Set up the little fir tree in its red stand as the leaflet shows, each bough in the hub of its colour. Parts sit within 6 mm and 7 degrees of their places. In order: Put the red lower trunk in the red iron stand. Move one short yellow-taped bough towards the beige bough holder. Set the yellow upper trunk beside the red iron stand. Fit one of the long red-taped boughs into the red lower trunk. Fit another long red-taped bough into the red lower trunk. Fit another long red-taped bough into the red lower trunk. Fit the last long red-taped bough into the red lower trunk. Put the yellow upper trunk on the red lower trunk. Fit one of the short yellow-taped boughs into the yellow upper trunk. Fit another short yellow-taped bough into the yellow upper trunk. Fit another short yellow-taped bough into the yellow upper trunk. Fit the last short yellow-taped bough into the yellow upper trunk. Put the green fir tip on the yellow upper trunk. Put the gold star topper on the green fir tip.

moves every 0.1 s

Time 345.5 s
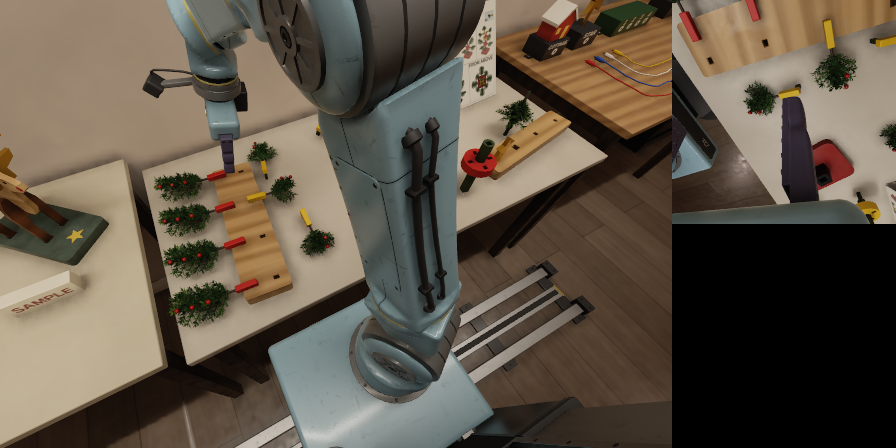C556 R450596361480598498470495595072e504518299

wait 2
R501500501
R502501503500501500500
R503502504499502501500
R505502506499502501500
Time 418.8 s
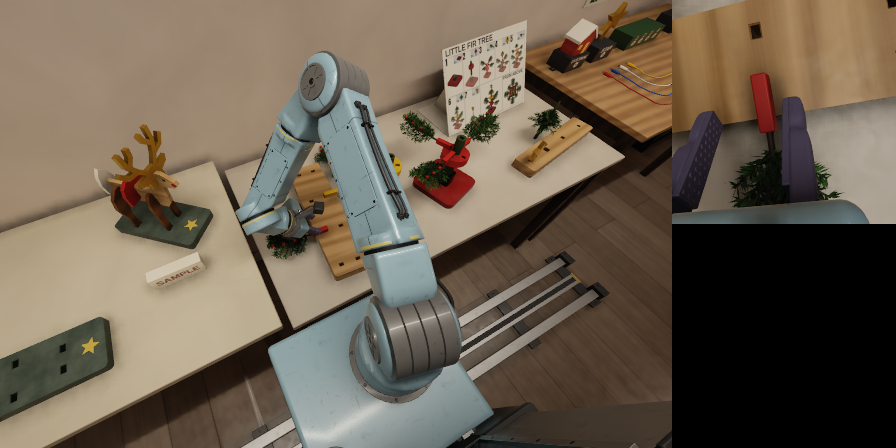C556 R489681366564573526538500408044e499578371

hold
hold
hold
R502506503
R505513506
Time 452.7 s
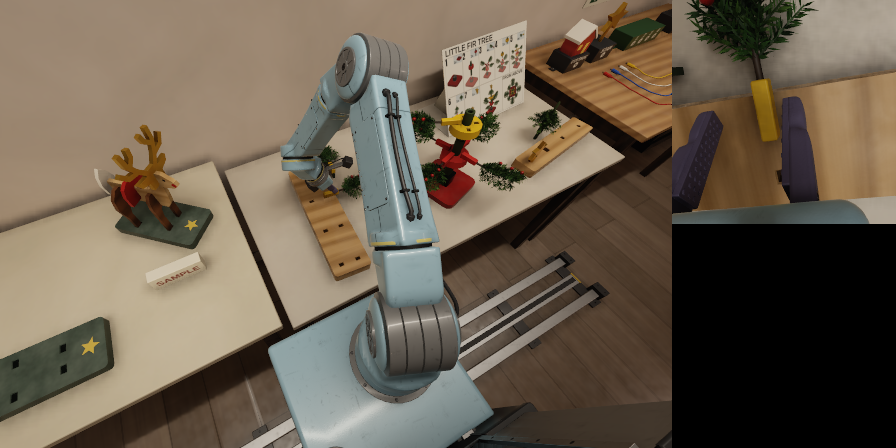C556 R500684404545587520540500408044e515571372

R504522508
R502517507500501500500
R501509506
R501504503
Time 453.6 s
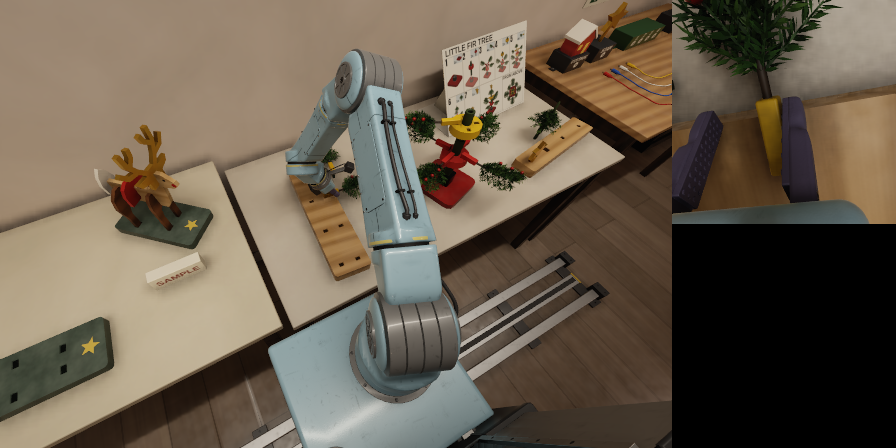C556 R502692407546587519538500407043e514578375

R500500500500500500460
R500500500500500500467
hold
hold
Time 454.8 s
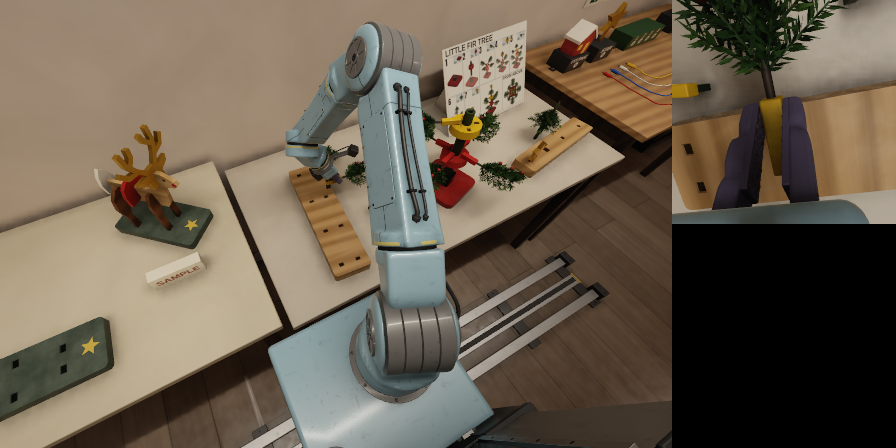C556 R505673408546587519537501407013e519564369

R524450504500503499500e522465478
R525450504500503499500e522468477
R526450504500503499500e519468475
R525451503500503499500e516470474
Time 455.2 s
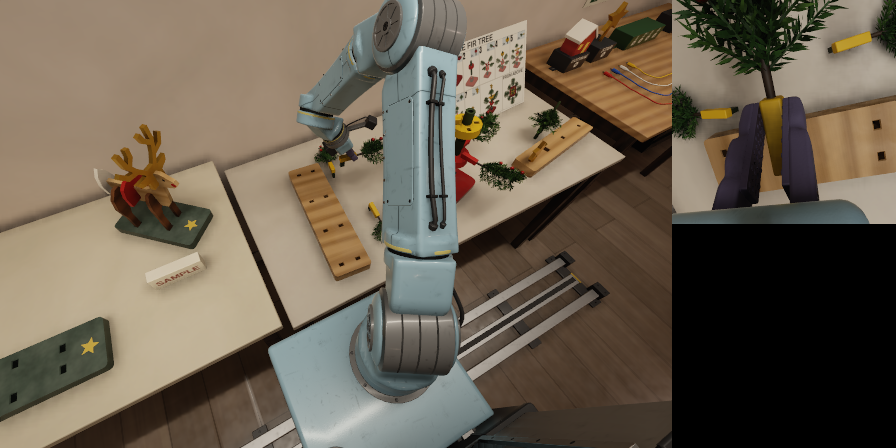C556 R515652409547586517533501406013e528549358

R525451504500503499500e515473474
R527450504500503499500
R530454505500503499500
R534461505500504499500
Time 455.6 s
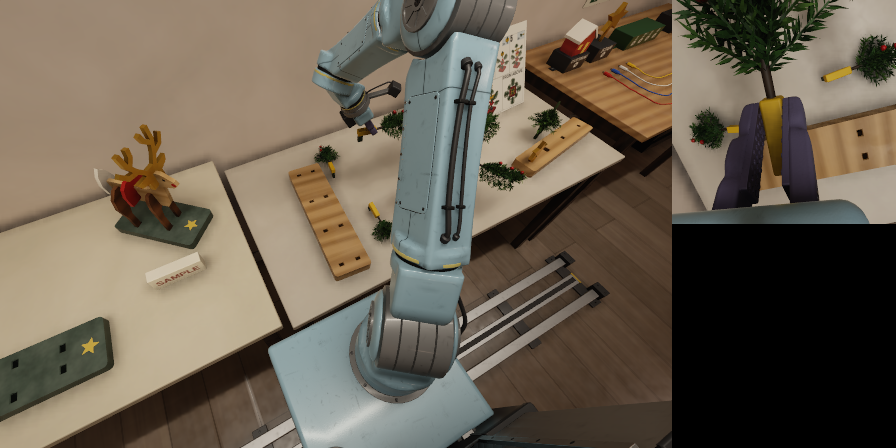C556 R527630411549586515529501404013e534538347

R541470506500505499500
R548478507500505499500
R553486508500505499500
R554489508500505499500e522501497
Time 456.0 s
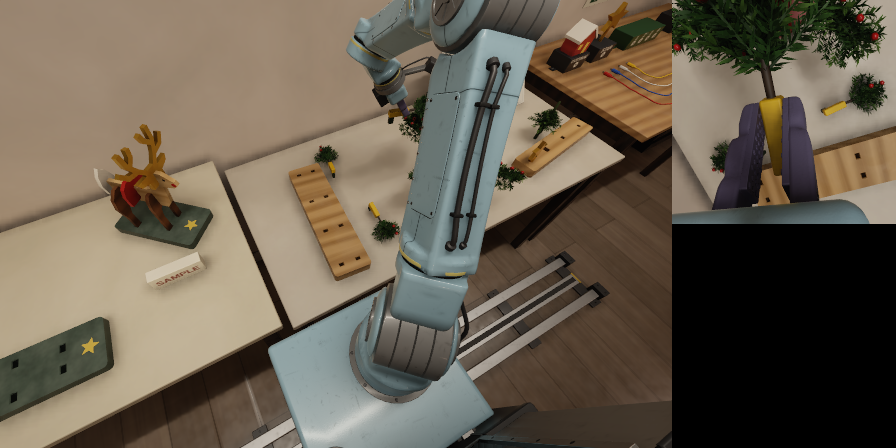C556 R547620413551585511522500402013e541534341

R555490508501506498500e522503498
R555491507501506498500e520504500
R555492507500506498500
R554491507500505498500
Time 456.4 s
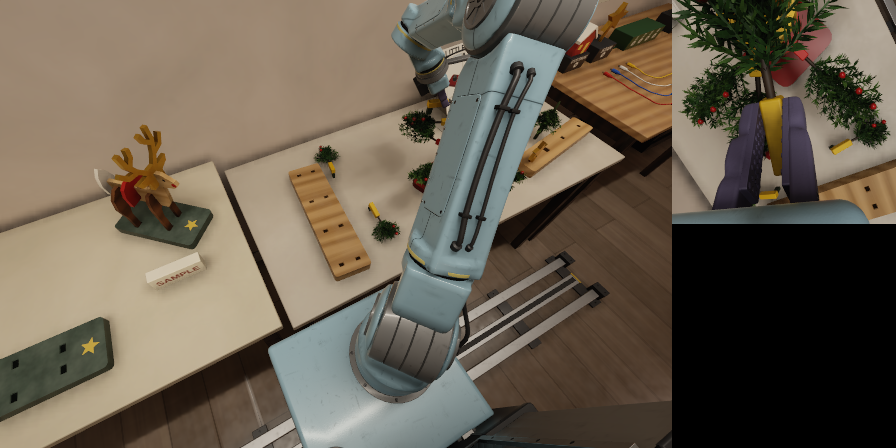C556 R571616417554584507513500401013e550536341

R555491507500505499500
R555491507500506499500
R553495507500506498500
R548502507501505498500e521516508
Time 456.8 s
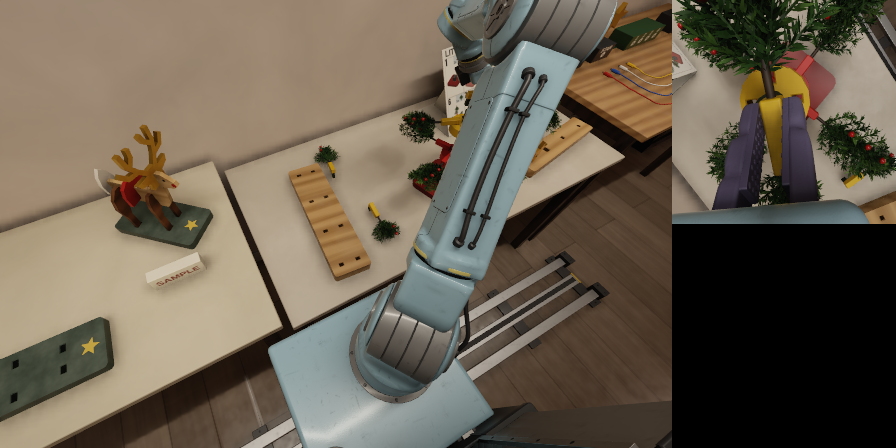C556 R595613420556583502504500400013e558541344

R541514506501504498500
R530529505500503499500
R515533504500502499500
R507527502500502499500
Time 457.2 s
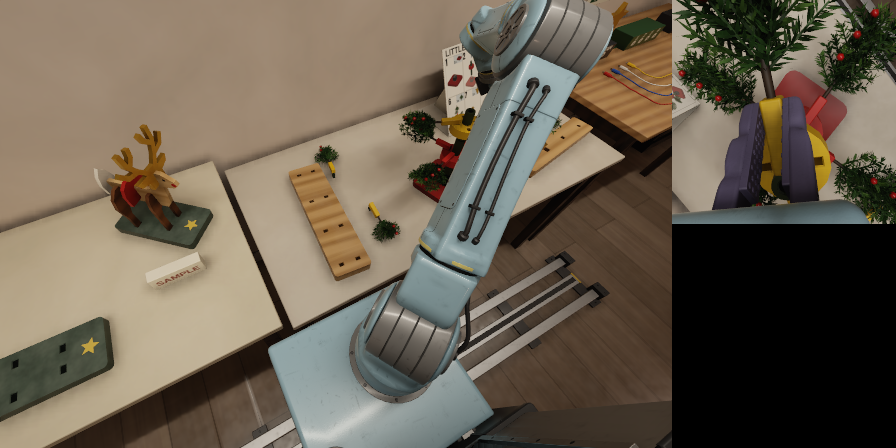C556 R608621422557582500499500400013e565549349

R501516501
R500507501
hold
hold
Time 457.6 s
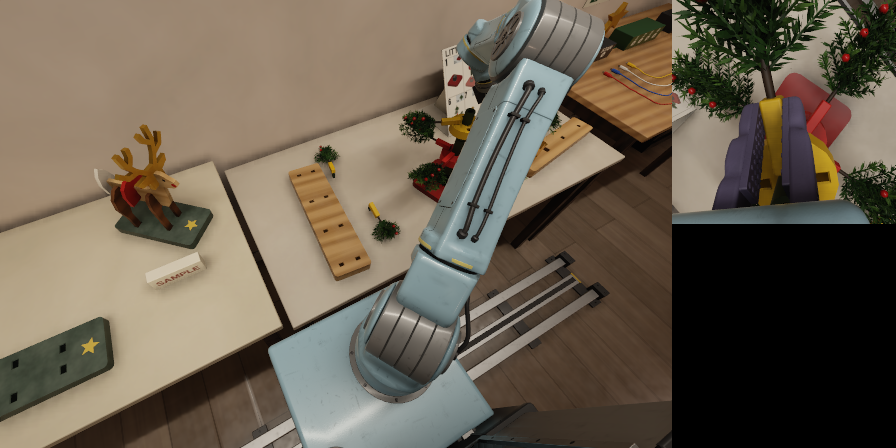C556 R609627422557582499498500400013e565551350

hold
R496501502
R493503503499500500500
R492505503
R494507502
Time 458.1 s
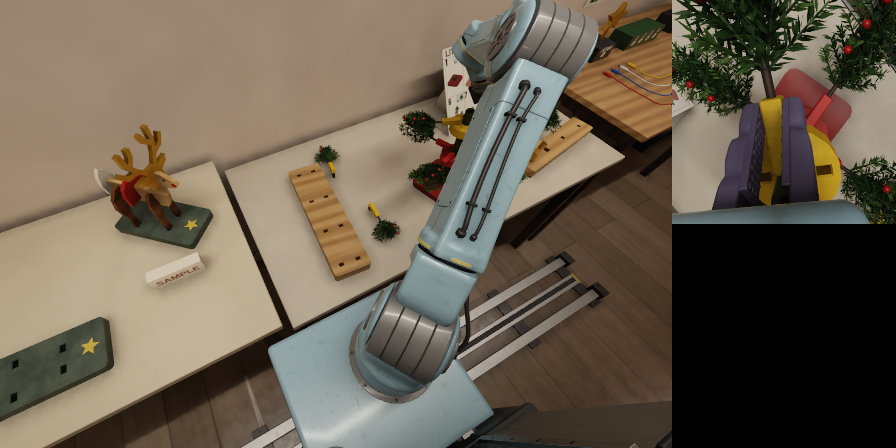C556 R607628423557582498498499400013e564552352

R496508501
R499508501
R500510500
R501512500
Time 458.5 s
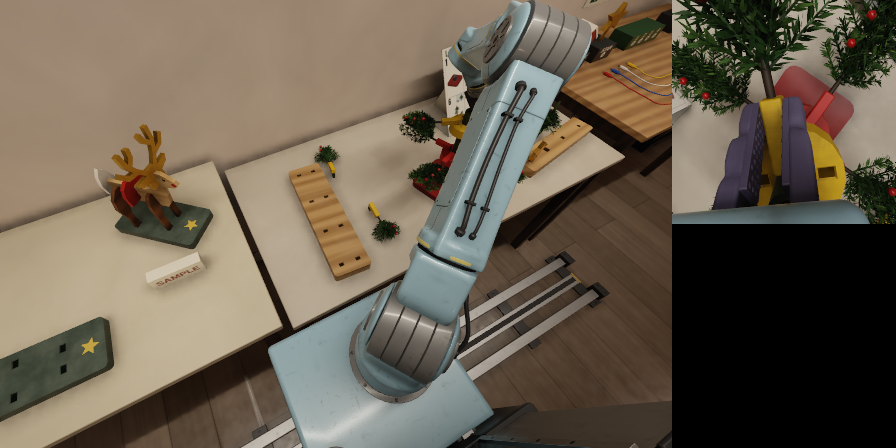C556 R606632423557582498498499400013e564553353

R500511500
R500507500
hold
hold
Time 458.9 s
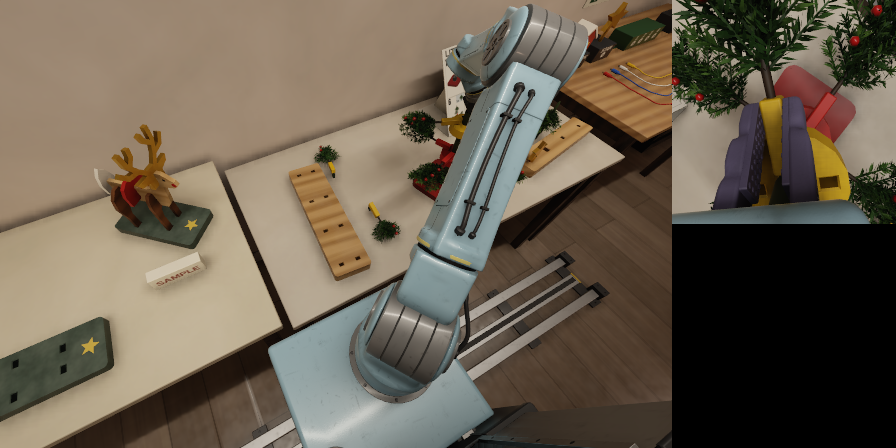C556 R606635423557582498498499400013e565555354

R500502500499500500531
hold
R500501500500500500500
hold
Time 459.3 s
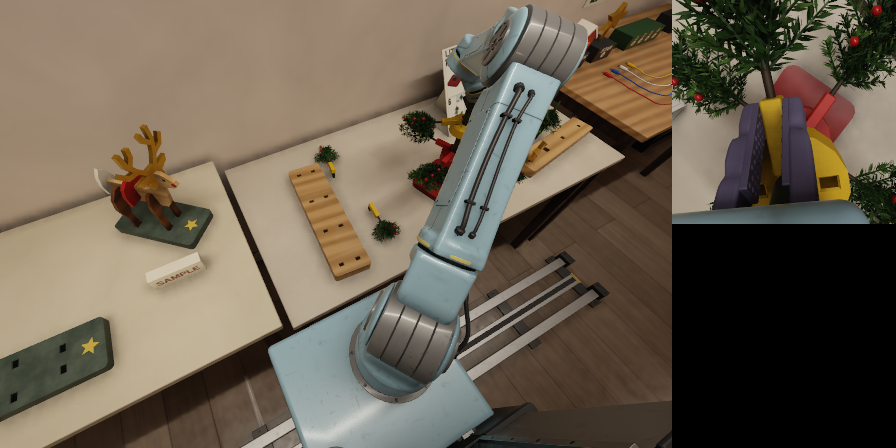C556 R606635423557582498498499400013e565555354

hold
hold
hold
hold
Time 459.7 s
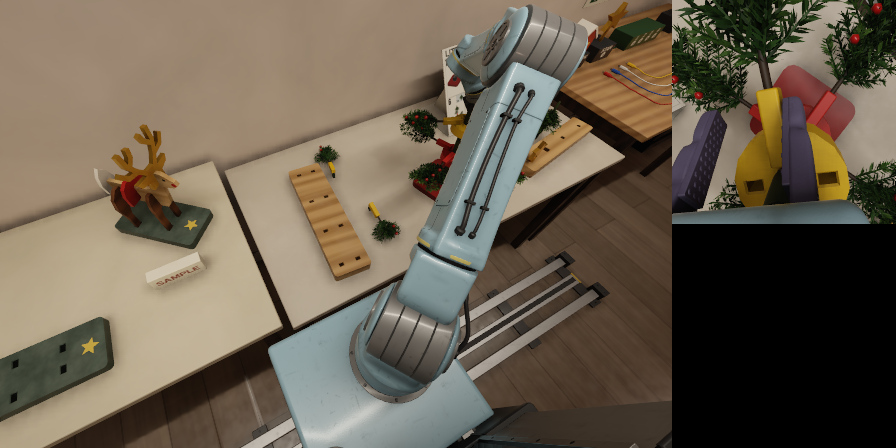C556 R606635423557582498498499400041e565555354

hold
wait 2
R499498499
R496492497
R492483496
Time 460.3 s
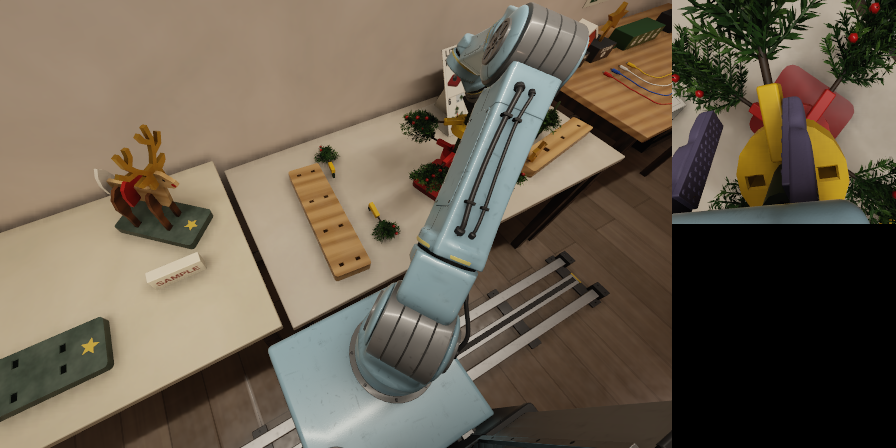C556 R606635423557582498498499400044e564554353

R490474496e496486490
R490466497
R493467497
R496475499
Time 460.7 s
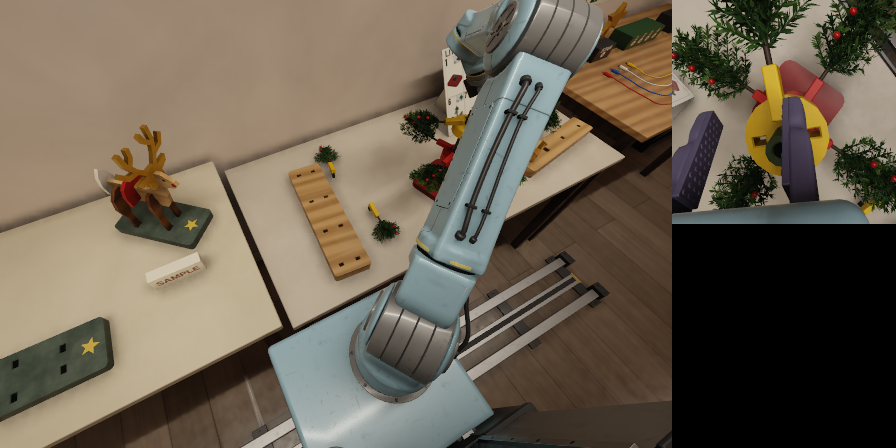C556 R601621421557582498498499400044e562547349

R499486500
hold
hold
hold
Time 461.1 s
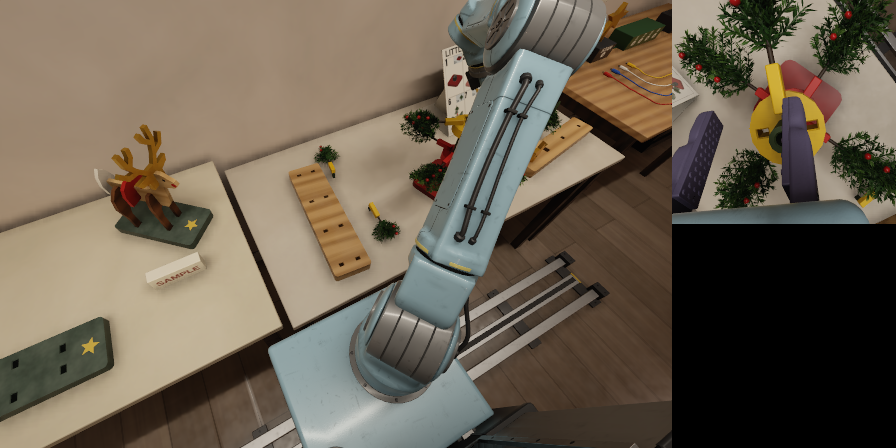C556 R601617421557582498498499400044e561546348

hold
R500500501
R499502503
R496505506501499499500
R493508510502497498500
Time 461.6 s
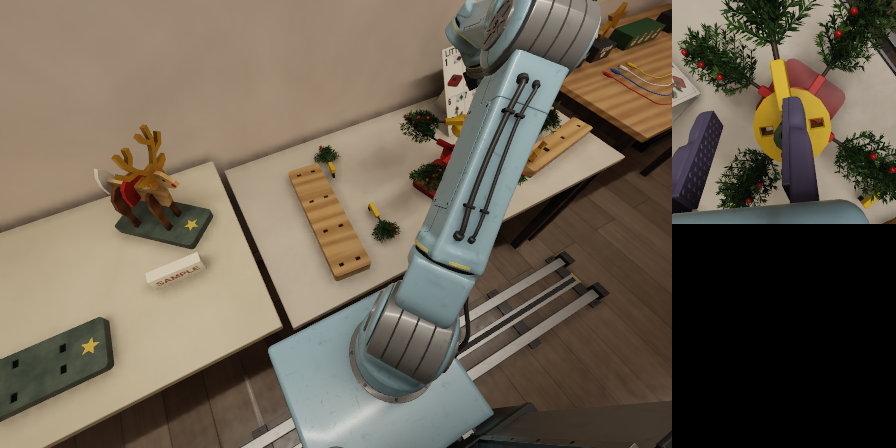C556 R600619423558582499499500400044e560547349

R490511514503495496500
R487515518503494495500
R482518523504492496500
R477521526505491496500
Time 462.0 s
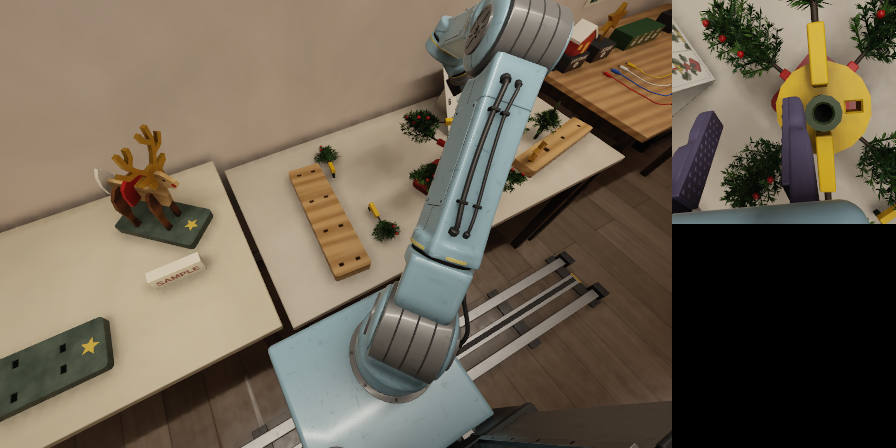C556 R594625430562578508508504400044e557550353

R471524528505489495500e480512518
R464529531506487496500e475514520
R458532531506486497500e474516519
R451535530506484498500e473518519
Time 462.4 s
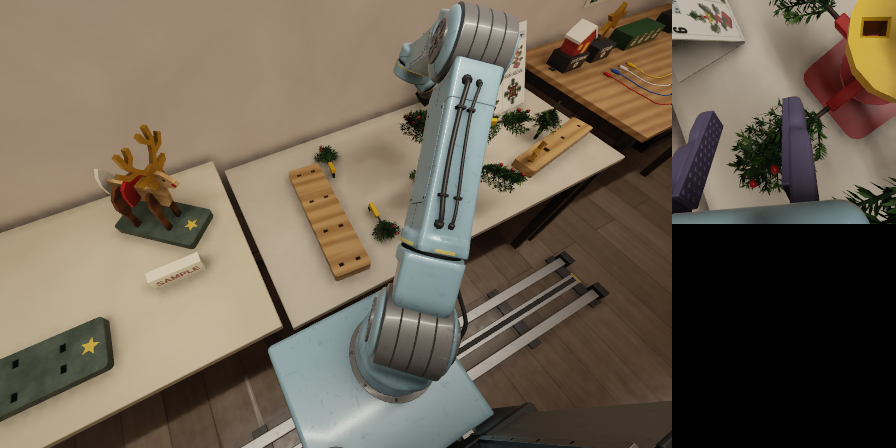C556 R577638445563573528529512405044e547556362

R443538529506482499500e469518519
R436541526506481501500e466520518
R430544522505479502500e463521516
R425546517503476504500e461522514
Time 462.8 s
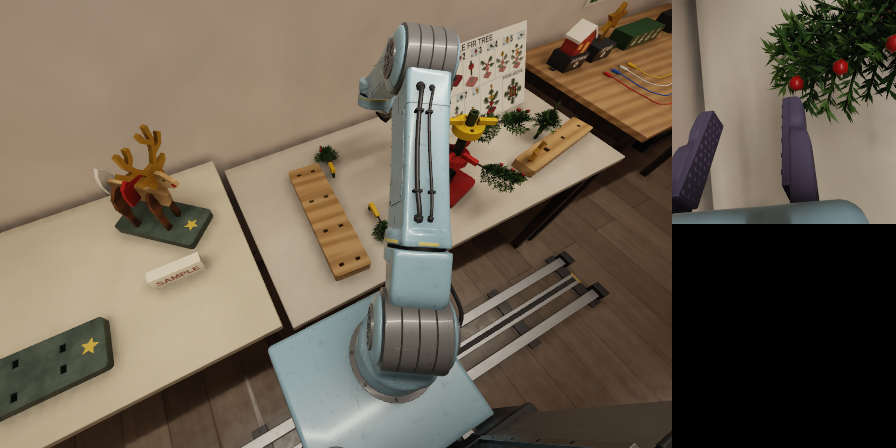C556 R549657456550571550555519419044e533565369

R424545511500474504500e461520511
R427541505498473504500e463518508
R436534501497473504500e468515505
R446528498495473503500e474512502
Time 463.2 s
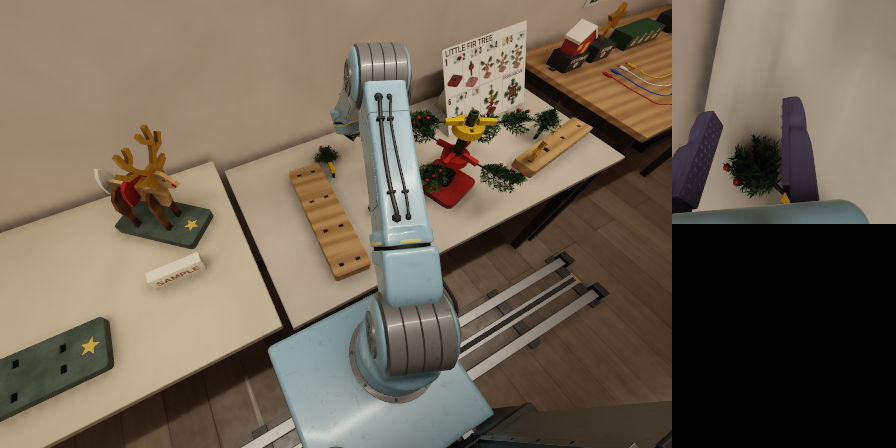C556 R522672458526574562578521441044e517573373

R455522495494473501500e480509501
R465515493493474499500e485505500
R472512491492474498500e488503499
R479510490491476497500
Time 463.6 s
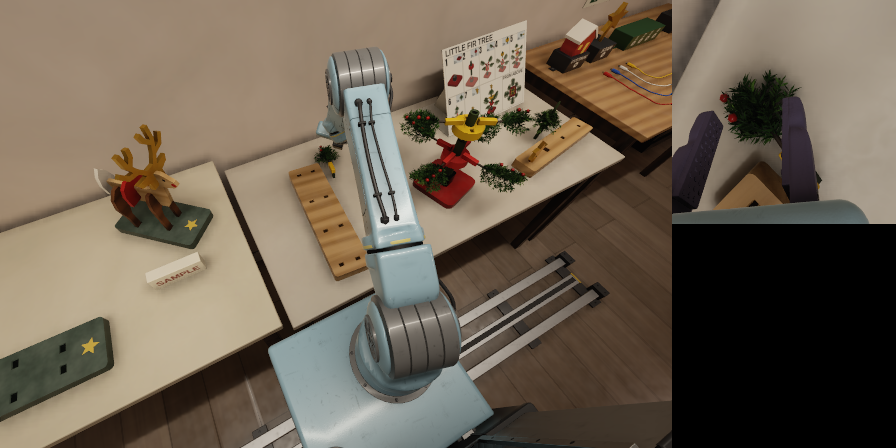C556 R505680454500582558597515479044e509576373

R486508487490478496500
R491506487491480495500
R495506486491482495500
R498506486491484495500e498500500
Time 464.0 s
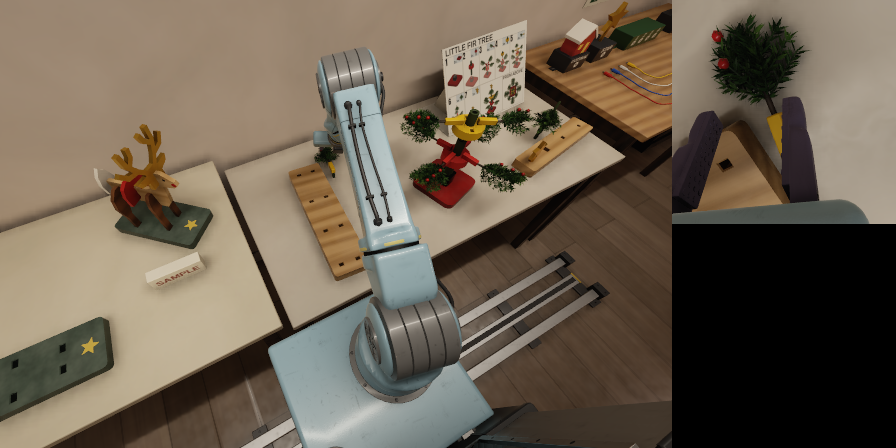C556 R501683449492588546600507503044e506576372

R500504487492486495500
R502503488493488495500
R501503489493490496500
R502502492495493497500
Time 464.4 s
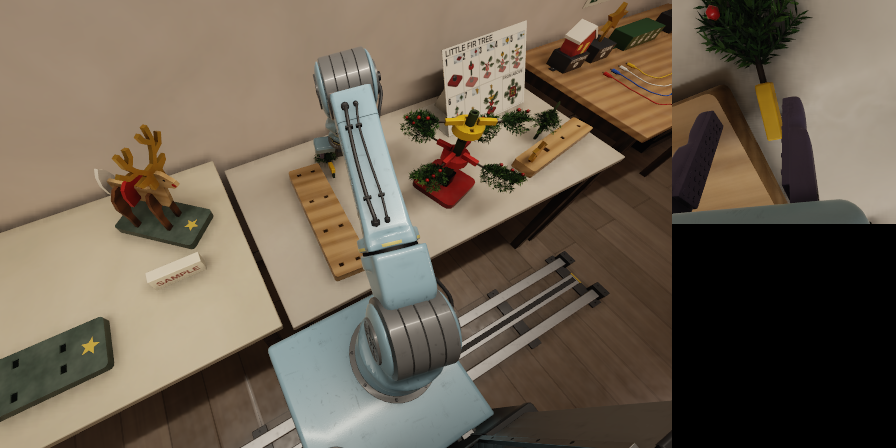C556 R502684443491594533597501523044e505576372

R503501494496495498500
R502500496498497498500
R500500499499499499500
hold
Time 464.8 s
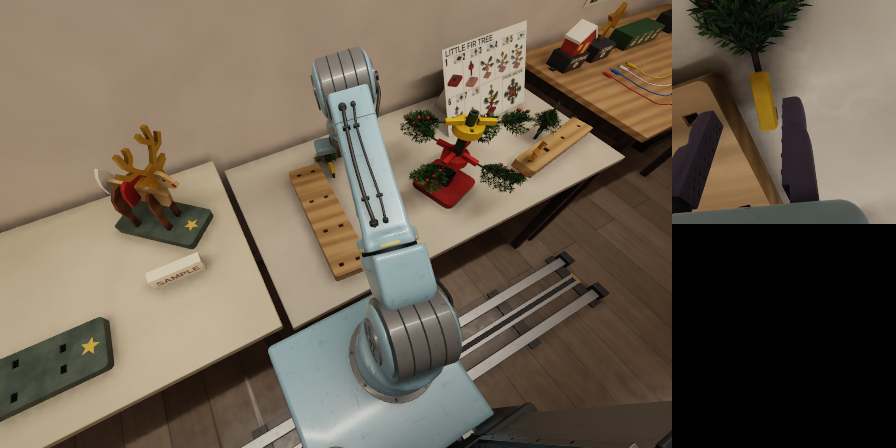C556 R502685442492595530596500527044e504576372

hold
hold
R498508500e503505503
R496517501
R494523502500501500500
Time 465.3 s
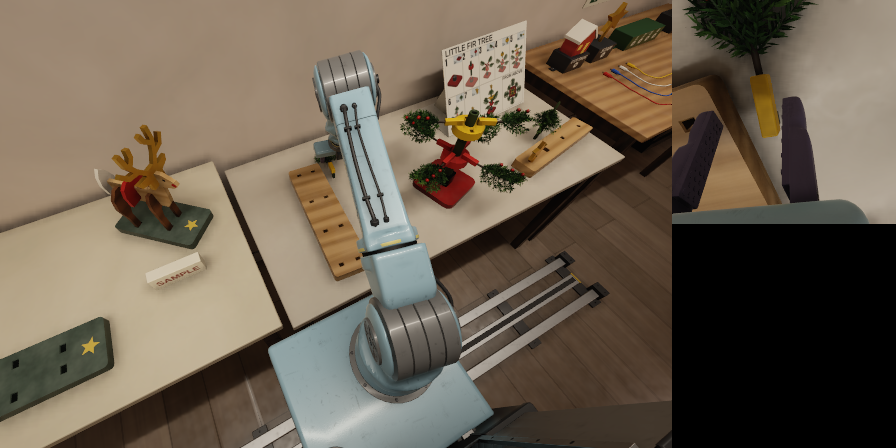C556 R501688442492595530596500527044e504579373

R493524501
R494518500
R496512501
R497513501
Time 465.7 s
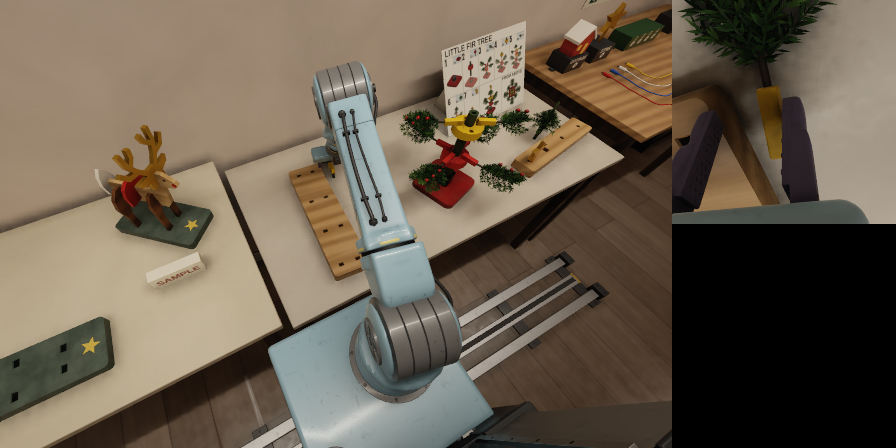C556 R499693443490595530596502526043e504583375

hold
hold
R502509501
R504504500
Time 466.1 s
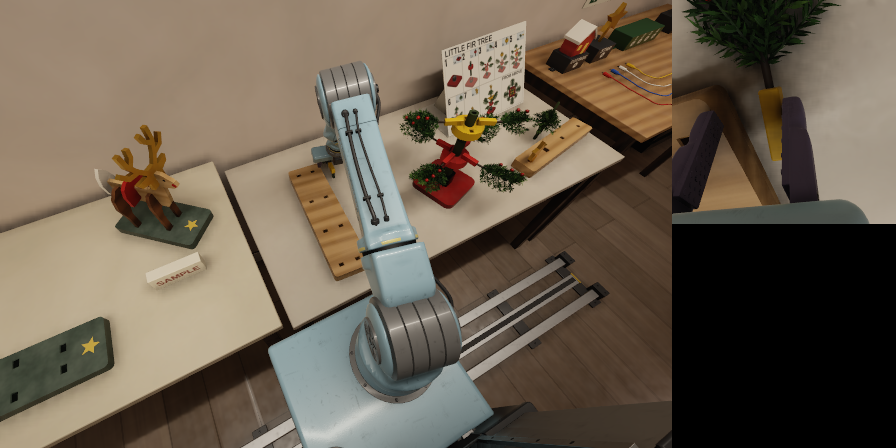C556 R499693443489595530596503527044e505583376

R506493499
R508481497
R508476498
R506481498
